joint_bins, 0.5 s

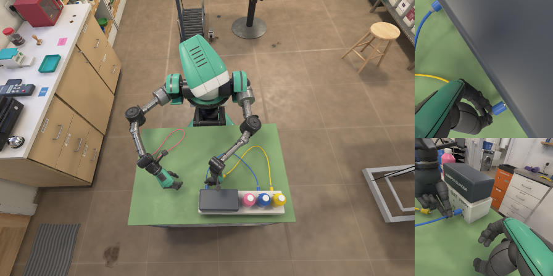R joints 114 49 -82 76 112 -60 4, 678 -160 77, -15 38 -91, 88 47 5, 28, tips 15 25 124, 23 68 125, 7 69 125, -10 40 66, -21 39 60. L joints 110 10 -68 55 77 -101 135, 686 3 48, 8 -67 -74, -1 -74 67, 2, tips 15 -35 125, 24 -53 126, 7 -52 126, -10 -43 56, -22 -42 50. Torso joints 90. Base. Camera 944 59 1120, -45 -5 -89, 0 100 -6

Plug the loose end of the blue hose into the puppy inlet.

128 127 128 127 128 128 127 75 128 128 128 128 128 128 128 128 128 128 128 128 128 128 128 130 121 127 112 126 130 120 0 128 125 126 128 129 127 128 130 127 128 128 128 128 128 128 128 128 128 128
